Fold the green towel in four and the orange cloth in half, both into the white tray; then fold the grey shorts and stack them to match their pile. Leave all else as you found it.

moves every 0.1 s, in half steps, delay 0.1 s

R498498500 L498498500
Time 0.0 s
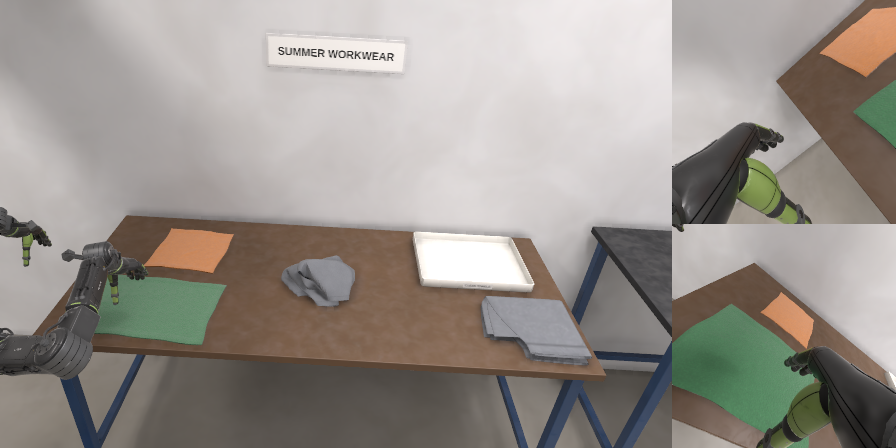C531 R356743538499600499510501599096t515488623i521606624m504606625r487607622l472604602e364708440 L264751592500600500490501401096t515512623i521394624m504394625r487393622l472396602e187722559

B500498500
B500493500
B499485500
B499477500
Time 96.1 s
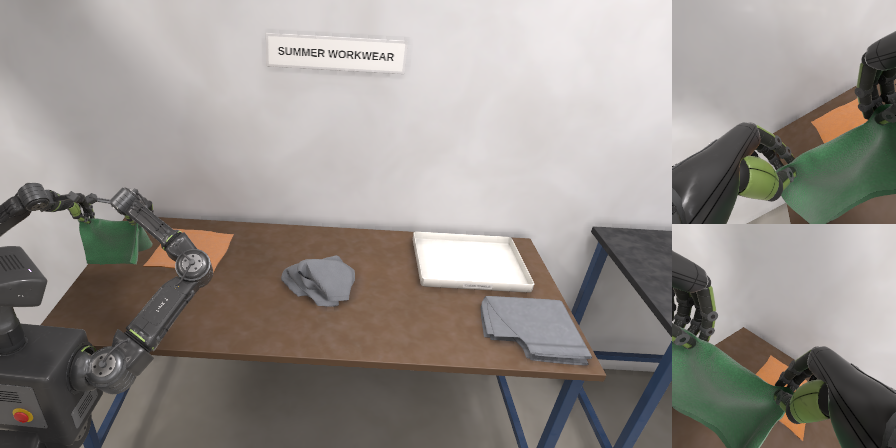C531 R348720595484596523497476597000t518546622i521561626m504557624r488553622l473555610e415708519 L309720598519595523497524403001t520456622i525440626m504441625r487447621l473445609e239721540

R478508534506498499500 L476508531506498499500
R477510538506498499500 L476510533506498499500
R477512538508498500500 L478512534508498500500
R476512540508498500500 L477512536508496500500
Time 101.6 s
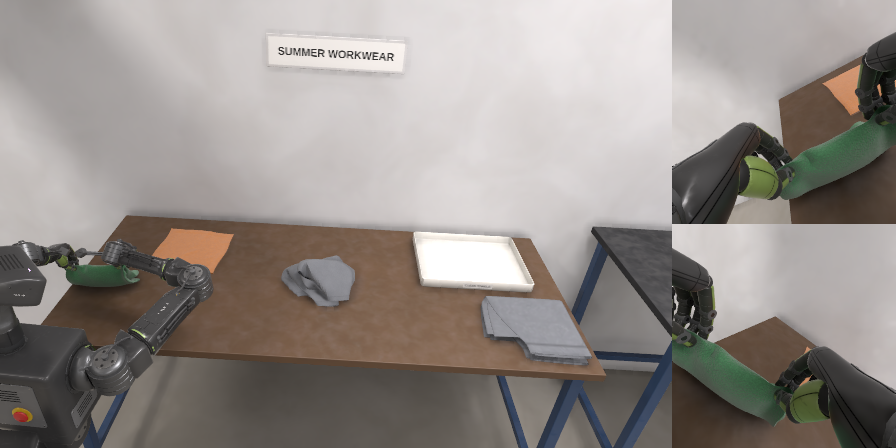C531 R329764592482596523485474596000t518546622i521561626m504557624r488553622l473555610e414728528 L291764590516595527508526404000t518455622i521438627m503442625r487448621l473446609e216747528

R504504472498500500500 L502504474496500499500
R503506468496500499500 L503506470496502501500
R504508464494502501500 L504508466494502501500
R503510462494502501500 L504508464494502501500
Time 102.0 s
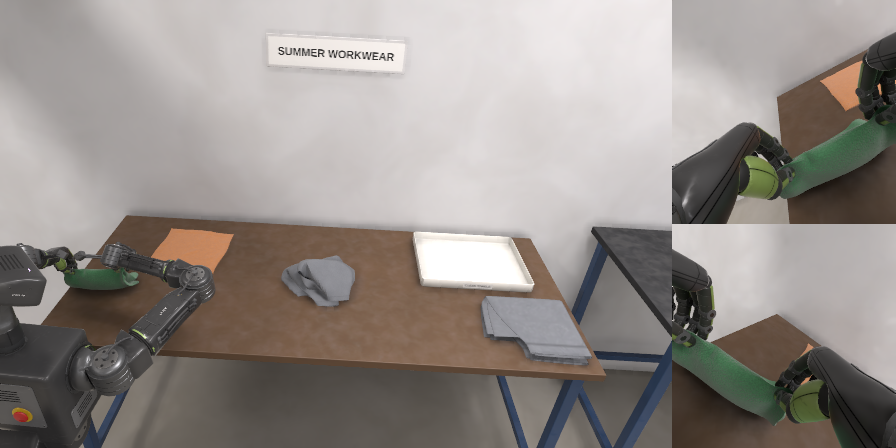C531 R330766586481596520486477596000t518546622i521561626m504557624r488553622l473555610e416728527 L291766585516596524507523403000t519456623i520438627m503442625r487448621l473446609e215748527

R505512460494502499500 L503510462494500501500
R506512458494502499500e510498494 L505512460494500501500i499528488
R504514458494500501500e508496494 L506516458494502501500
R504516458494500501500 L503516460494502499500l500501500
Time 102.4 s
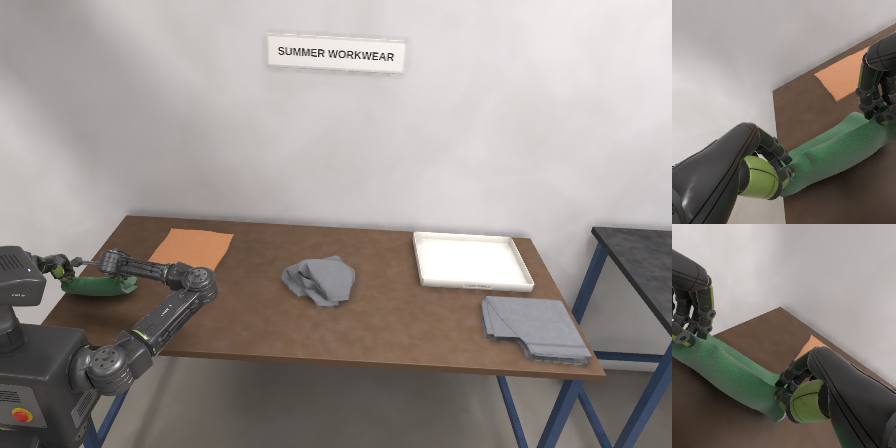C531 R331769578482597516487481597000t518546622i521561626m504557624r488553622l473555610e418728525 L292769577516597520506519402001t519456623i521439627m503442625r487448621l473446609e214749526

R506518458494502501500 L503518460492502500500e493500494
R506520458492502498500 L503520460492502500500t502466479e497502495
R503522460492502498500 L505520462494502501500e495504495
R503520462494502501500 L504520464494502501500
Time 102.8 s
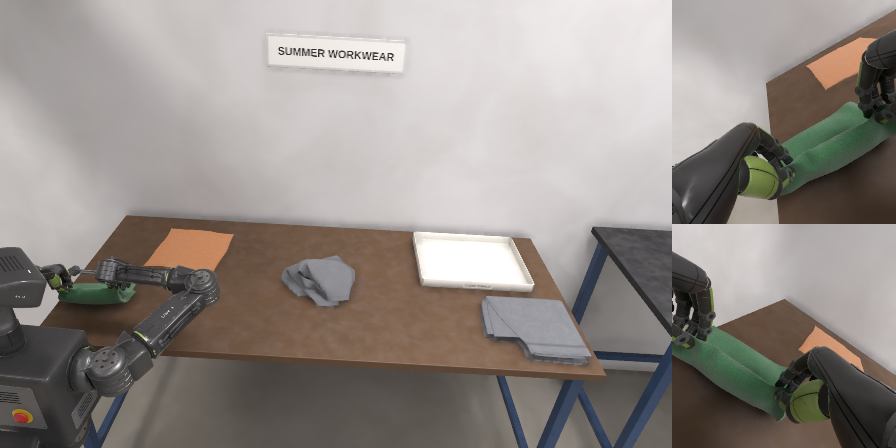C531 R332773569482598512488486598000t518546622i521561626m504557624r488553622l473555610e419729525 L293773568517597515505514401001t519456623i521439627m503442625r487448621l473447609e212749525

R503520462494502501500 L504522466494502501500
R504520464 L504520466
R503518468496500499500 L503516470496500499500
R502516472496502499500 L502516474496502501500
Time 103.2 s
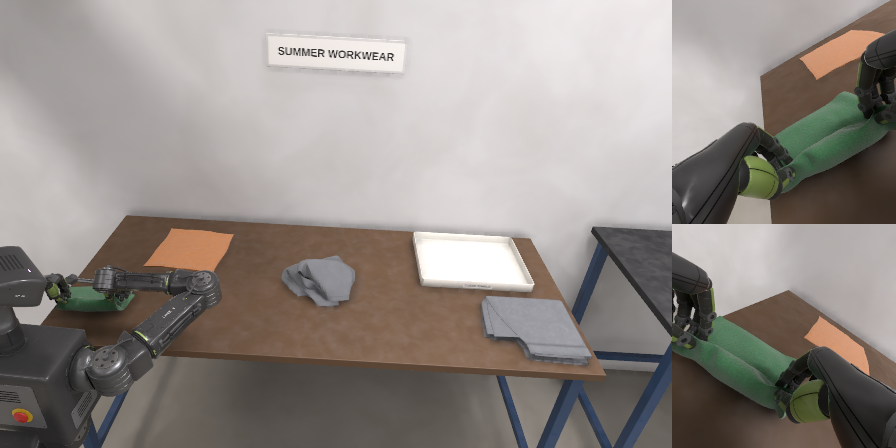C531 R332778561482598509489489599000t518546622i521561626m504557624r488553622l473555610e420731524 L293778561517598512504511401001t519456623i521439627m503442625r487448621l473447609e212751524

R502514476 L501514478496502501500
R503512480498500500500 L502510482
R503506486498500500500 L501504488
R501500494 L501500494
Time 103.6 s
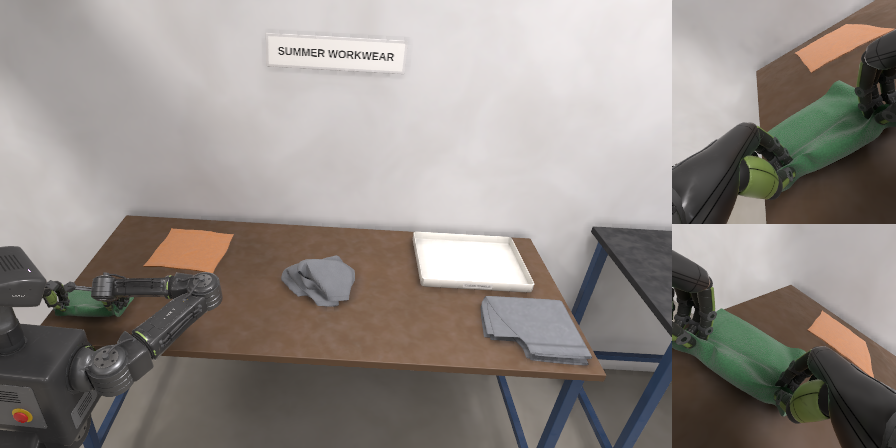C531 R332781557483598507490491599000t518546622i521561626m504557624r488553622l473555610e421732524 L294781557517598509503509400001t519456623i521439627m503442625r487448621l473447609e211752523

hold
hold
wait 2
L500500498
hold
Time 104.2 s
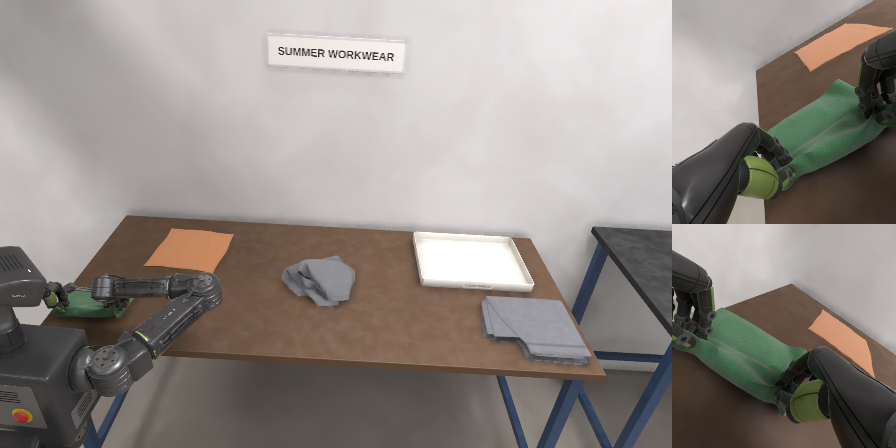C531 R332781557483598507490491599000t518546622i521561626m504557624r488553622l473555610e420732524 L294781557517598509503509400001t519456623i521439627m503442625r487448621l473447609e211752523

L500500498
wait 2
R501498496t502528484i499476490m500491497 L501498496t501469482i498525489m501511495l500499500
R502498492t500513494i499485495m500496499r499504500l499503500 L501498494t499484492i499516494m501506497r500496501l500496500
R502498492t498495501i500495498m500501501r500507500l500506500 L502498492t496503500i498505498m501500500r500493500l500494500
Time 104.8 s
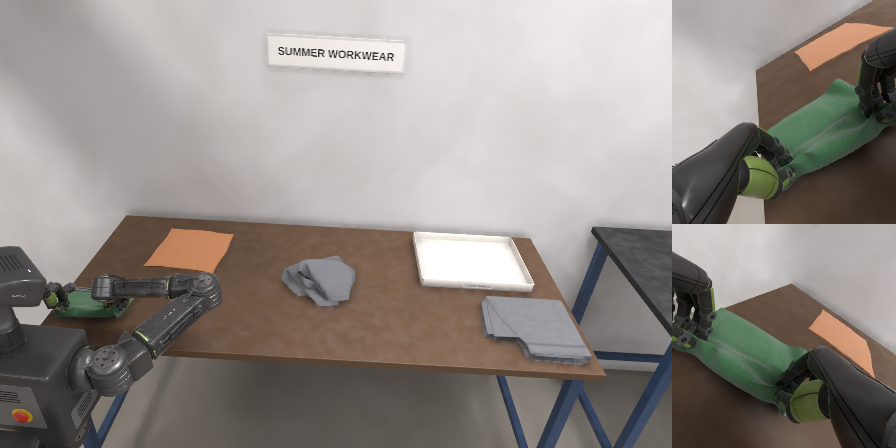C531 R332781556483598507490492599000t518546622i521561626m503557624r488553622l473556610e421732524 L294781556517598509503509400001t520457623i523439627m503442625r487447621l473446609e211752523

R502498492t497486502i500501499m501506501r500508499l500505499 L502496492t495511502i498499499m501497500r500491500l500494500
R499496494t497484502i500502499m501507501r500507500l500506500 L502496492t494513502i498498499m501496500r500492500l500493500
R499496494t497486501i500504499m500506500r500505500l500506500 L501496494t495510500i499497499m500496499r500494500l500493500
R501496494t499492500i500504500m500504500r500505500l500507500 L501496496t497509499i500495499m500495499r500495500l500493500
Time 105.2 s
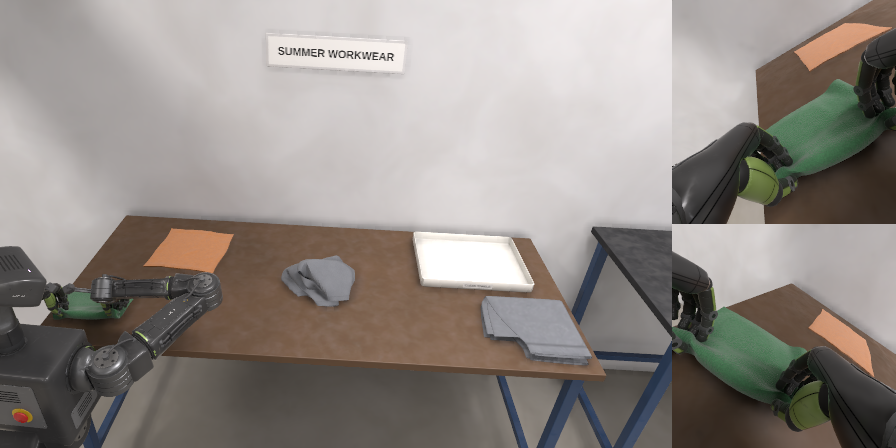C531 R332781555483598507490492599018t515530624i521563625m504564625r488562622l472563609e420732524 L294781555517598509503509400017t514470625i520438625m504437625r487437622l473437609e211752523

R501496496t500495500i500506500m500505500r500506500l500507500 L501496496t500504500m500496500r500496500l500494500
R501494496r500505500l500505500 L501494496t501503500i501495500m500496500r500495500l500494500
R501494496t501497500i500505500m500505500r500506500l500505500 L501494496t501503500i500495500m500495500r500494500l500494500
R500492498 L500492498i500496501m500496500
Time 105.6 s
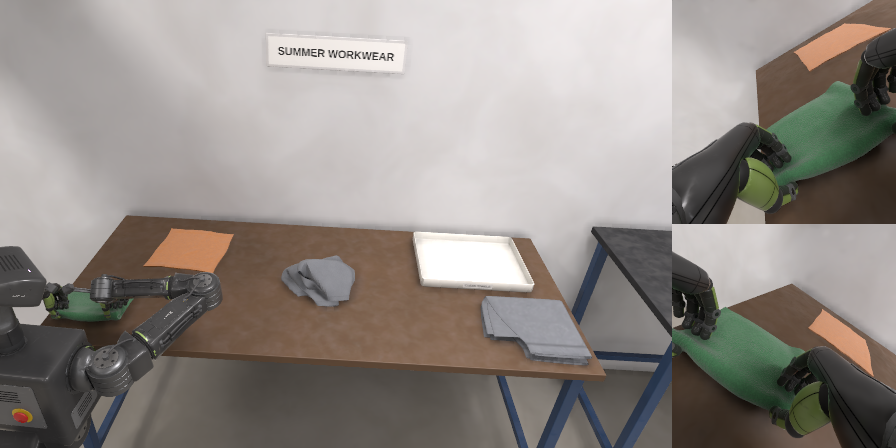C531 R332780554483598507490492599029t515525624i521569625m504569625r488569622l472571609e420732524 L294780555517598509503509400028t514475624i521432625m504432625r487431621l473429609e212752524

R500490498t500496500i500504500m500504500r500505500l500505500 L500490498t501504500i500495500m500495500r500495500l500496500
R500486498r500503500 L500486498i500497500r500497500l500497500
R500482498t500495500i500504500m500504500r500504500l500505500e500488498 L500484498t500504500i500496500m500496500r500496500l500496500
R502480499l500503500e501484496 L500480498t500503500l500497500
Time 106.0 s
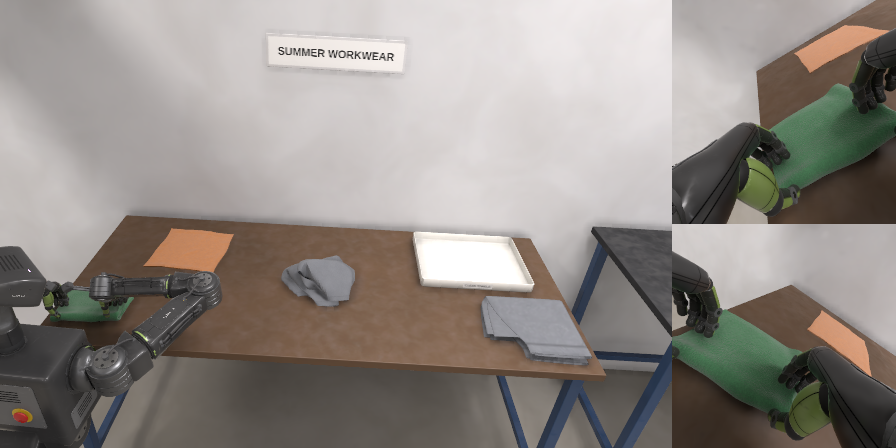C531 R332778554483598507490492599037t515521624i521573625m504573625r488574622l472576609e420730524 L294778555517598509503509400037t515479624i521427625m504427625r487426622l473424609e212751524

R500480498t500495500i500504500m500504500r500504500l500504500e503484497 L500478498t500505500i500496500m500496500r500496500l500496500
R500478498t500497500 L500478498l500497500
R500478498i500503500m500503500l500502500 L500478498i500497500l500497500
R503476503t500499500r500501500 L501478502m500499500r500499500
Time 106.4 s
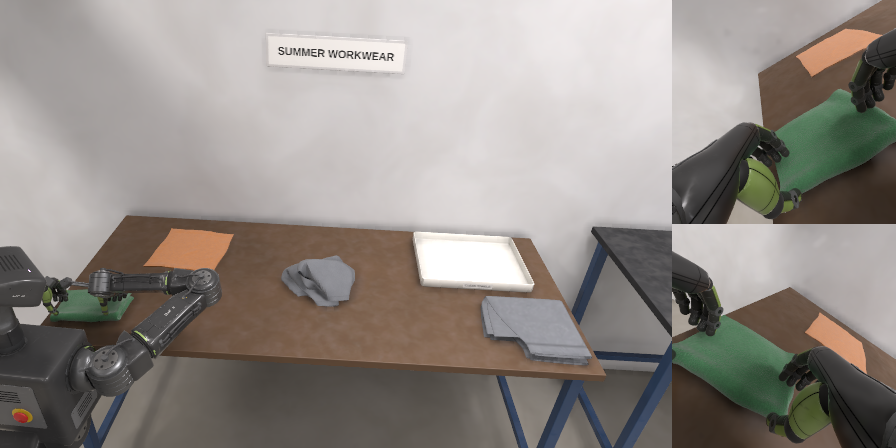C531 R332774554483598507490492599045t515517624i521577625m504577625r488578622l472580609e421727523 L294774555517598509503509400046t515484624i521423625m504423625r487422622l472420609e212749525

R504476509t500499500r500501500l500501500 L500476510t500501500m500499500r500499500
R508474520 L497474522
R510474529t500499500i500501500m500501500r500501500l500501500 L497474530t500501500i500499500m500499500r500499500l500499500
R514472538t500499500r500501500 L497472538r500499500
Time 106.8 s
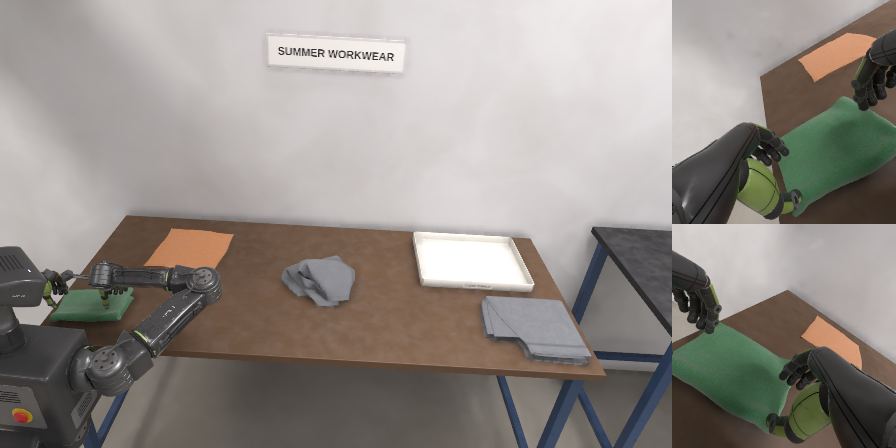C531 R334769559483598507490492599047t515516624i521578625m504578625r488578621l472581609e421726522 L293769559517598509503508400048t515484624i521422625m504422625r487422621l472419609e213747525

R514472544t500498500i500501500r500501500l500501500 L497470547t500501500i500499500m500499500r500499500l500499500e501486504
R515470549r500501500e505492495 L496470551t500501500r500499500e503484503
R516470547e503490497 L495470548
R512480529e503490497 L497480530
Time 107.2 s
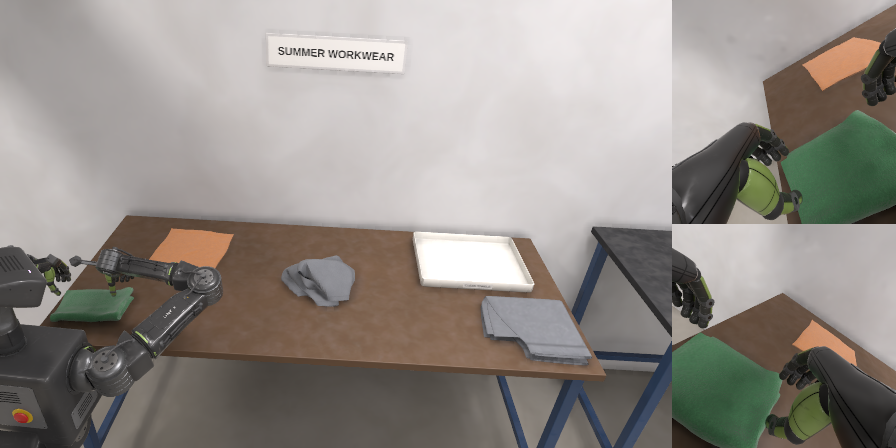C531 R337762569483598507490492599050t515514624i521579625m504579625r487580621l472581609e422724522 L292763570517598509503508400049t515485624i521421625m504421625r487421621l472419609e214744527

Re502500499 L498494510
L500496500
hold
R500498500t500501500
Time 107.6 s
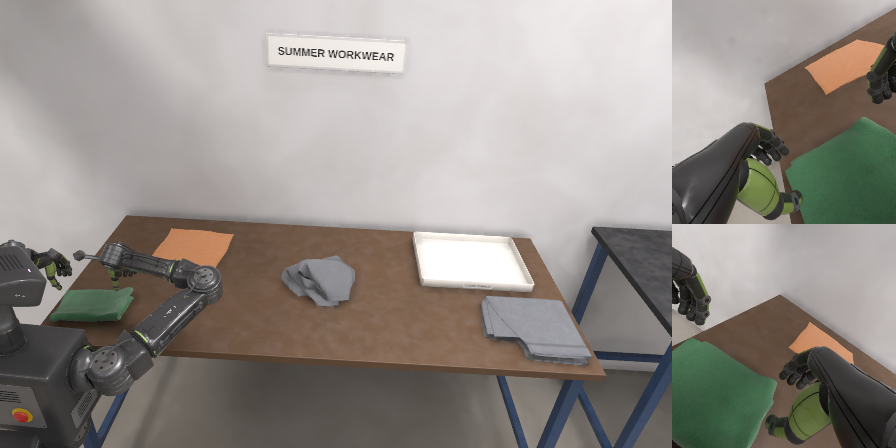C531 R337762570483598507490492599050t515514624i521579625m504579625r487580621l472581609e422724521 L292762572517598509503508400049t515485624i521421625m504421625r487421621l472418609e214744527

R498502510498502500500
R494508519t500502500r500499500l500499500
R490512526496502499500t500501500i500499500m500499500
R489514530494502499500i500500501
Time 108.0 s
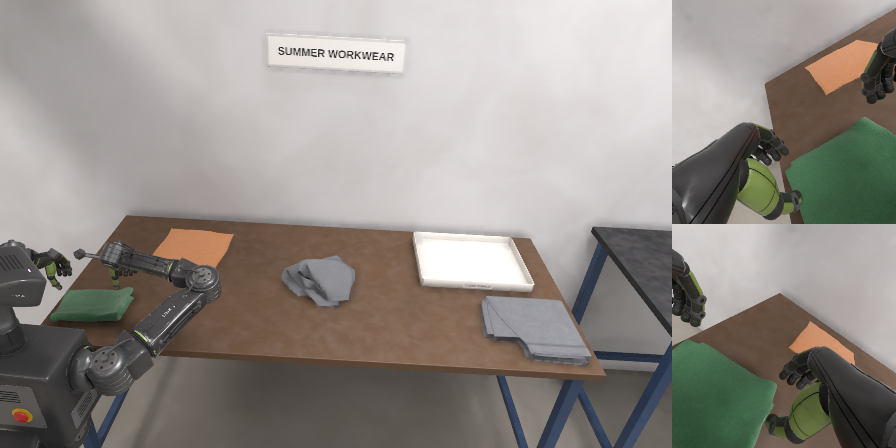C531 R336764574483598505491494599048t515515624i521579625m504579625r487579621l472581609e420725523 L292762572517598509503509400049t515485624i521421625m504421625r487421621l472418609e214744527

R490518533494502499500t501505500i500497500m500498500r500499500
R490522533494504499500t500501500i500500501m500499500r500498500l500499500
R491526529492504498500t500507499i500496499m500498499
R490530526493504496500t500499500i500499500m500499500r500498500l500498500
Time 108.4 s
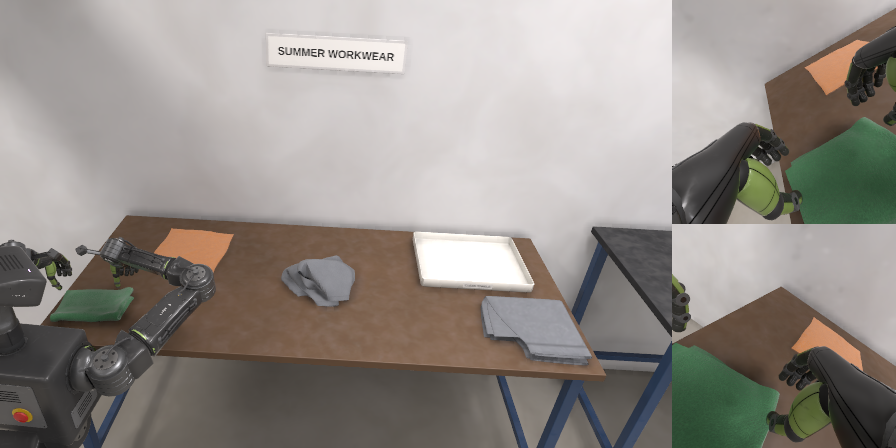C531 R334769581485599500493499600044t515519624i521577626m504577625r488577622l472580609e414727527 L292762572517598509503509400049t515485624i521421625m504421625r487421621l472418609e214744527

R491532521495502497500t500504500i500497500m500499500
R495532513494502499500t500498500i500500501
R498532508496502499500t500498500
R499534506498502500500t500498500m500499500e490510506
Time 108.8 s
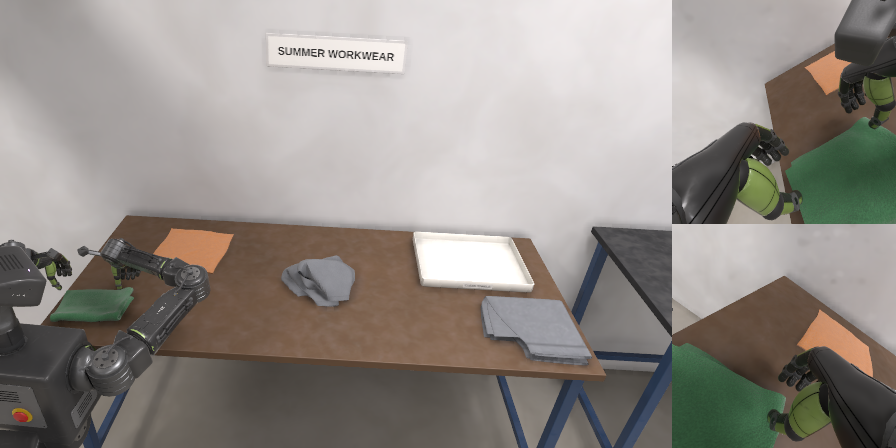C531 R332776585486599495495504600042t515519624i521575626m504576625r488576622l472578609e410730530 L292762572517598509503509400049t515485624i521421625m504421625r487421621l472418609e214744527

R497534503i500500499
R500530502500500500500
R500528500
R500524498498500500500
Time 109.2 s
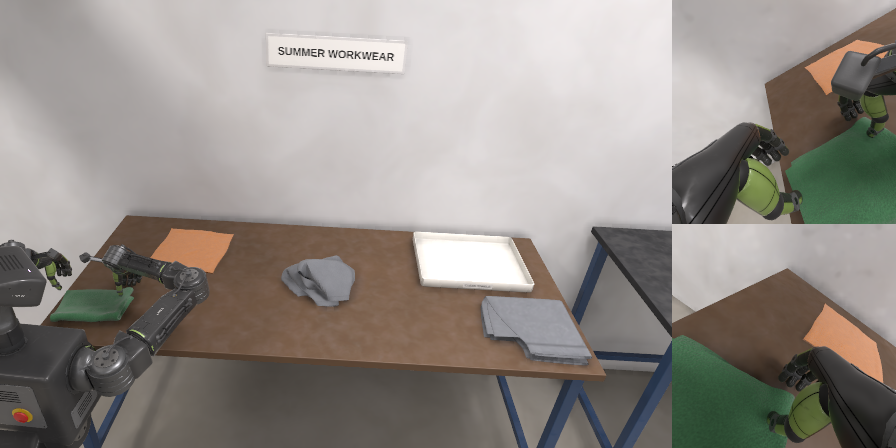C531 R332784586487599495495505600042t515518624i521575625m504575625r488576622l472578609e410733531 L292762572517598509503509400049t515485624i521421625m504421625r487421621l472418609e214744527

R502512499
R502504499
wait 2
R501500496i500501500r500496500l501496500
R501500494t500508500i500496500m500498500r500494500l501494500
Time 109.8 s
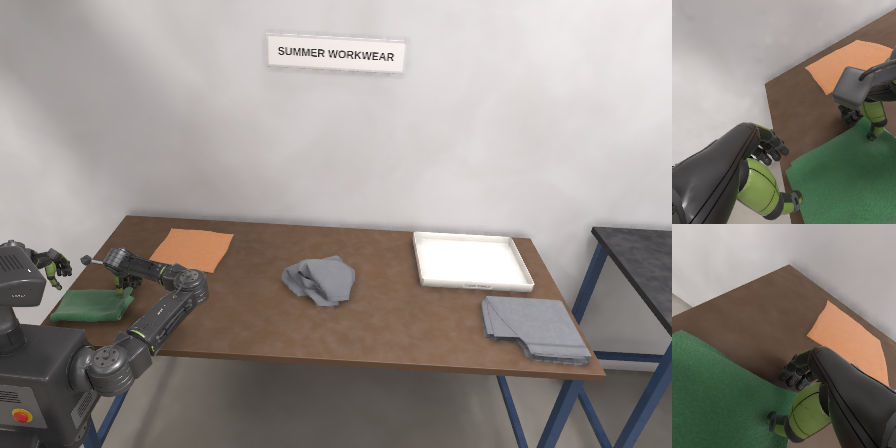C531 R332785586487599494495506600042t515518624i521575625m504575625r488576622l472578609e409734531 L292762572517598509503509400049t515485624i521421625m504421625r487421621l472418609e214744527

R502500492t500504500m500496500r500496500l500496500
Rt500504500m500495500r500496500l500496500
R501502494t500503500i500496500m500496500
R501502494i500496500m500496500r500496500l500496500
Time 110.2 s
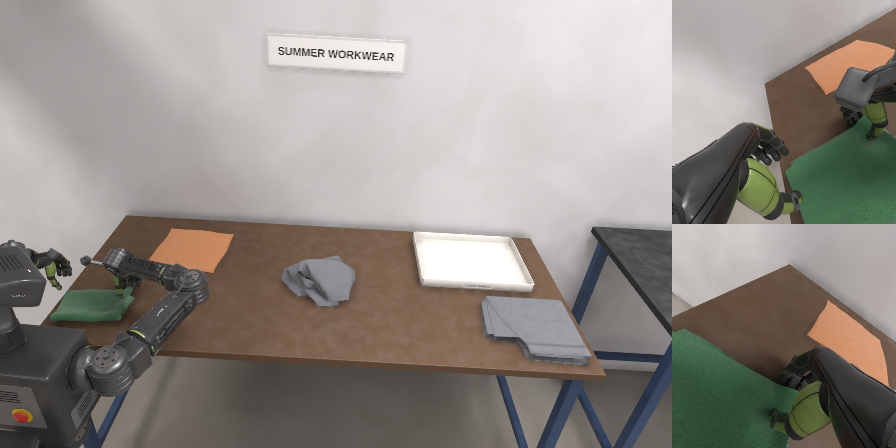C531 R332785585487599494495506600034t515522624i521572625m504571625r488570622l472572609e410734531 L292762572517598509503509400049t515485624i521421625m504421625r487421621l472418609e214744527

R502502492t500503500i500496500m500496500l500497500
R502500492t500503500i500496500m500496500r500496500l500495500
R502502492t500503500i500496500m500496500
R502502492t500503500i500496500m500495500r500495500l500496500
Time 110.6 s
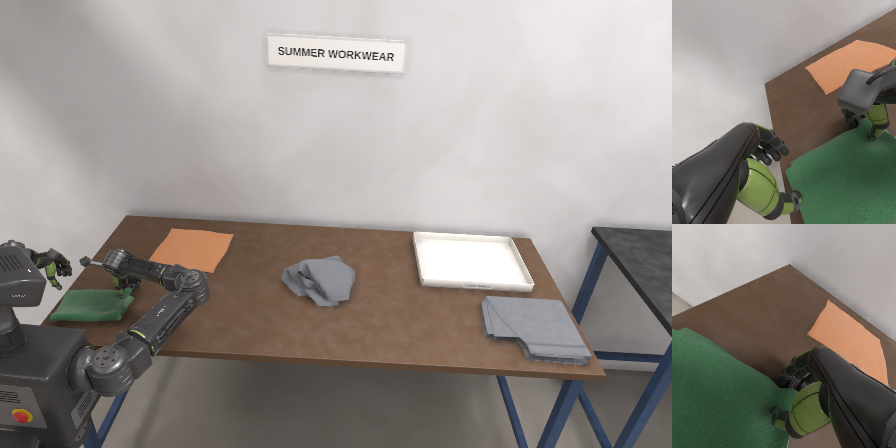C531 R332785584487599494495506600026t515526624i521566625m504566625r488566622l472567609e410734530 L292762572517598509503509400049t515485624i521421625m504421625r487421621l472418609e214744527

R502502492i500496500l500497500
R502502492t500503500i500496500m500495500r500495500l500496500
Rt500498501i500496500
R502502492t500510498i500494499m500497499r500495500l500496500
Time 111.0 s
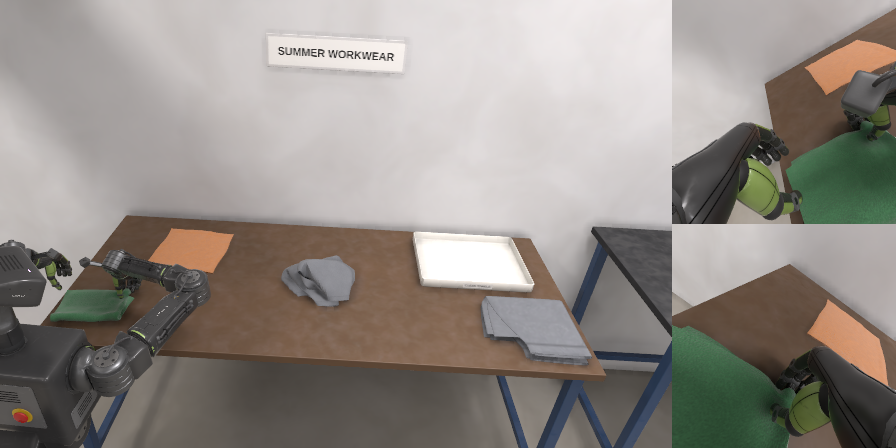C531 R332785583487599494495506600017t516529624i521562625m504561625r488561622l472563609e411734530 L292762572517598509503509400049t515485624i521421625m504421625r487421621l472418609e214744527

R502502492t502526491i499486495m500493497r500496500l500496500
R500502492t504538482i499479491m500489495r500496500l500496500
R502502492r500497500l500497500
R502502492t504531483i499481492m501490496r500497500l500497500
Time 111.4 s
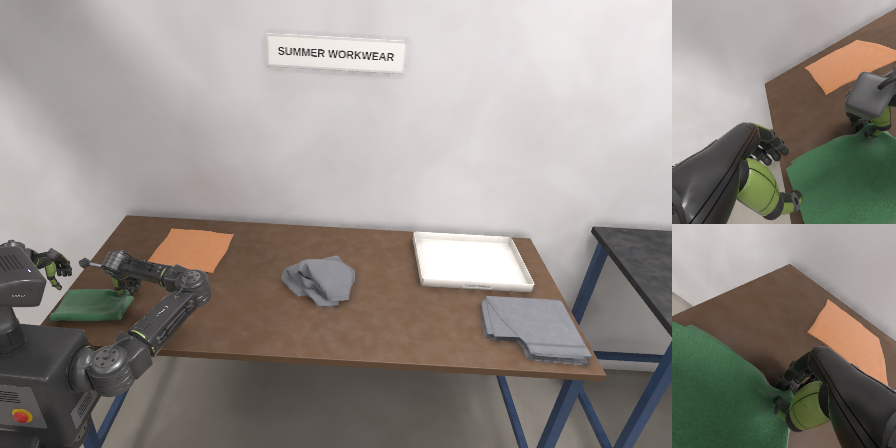C531 R332785582487599494495505600003t516539622i520557624m504558624r488556622l472558609e411734530 L292762571517598509503509400049t515485624i521421625m504421625r487421621l472418609e214744527

Rt504531483m501489496l500497500
Ri501480491r500498500
Rt506532482i504479491m501488495r500498500l500498500
Ri503479491r500497500l501498500
